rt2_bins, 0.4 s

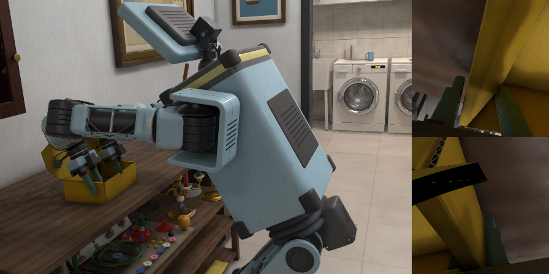R 543 -111 818, -37 -4 -93, 10 -100 1, 10. L 502 101 849, -41 -5 -91, 10 -99 1, 38. Base. Camera -366 1176 1344, 39 -89 -25, -92 -39 -5

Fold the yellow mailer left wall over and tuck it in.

0 128 128 128 128 128 128 234 128 131 124 127 135 128 227 128 128 128
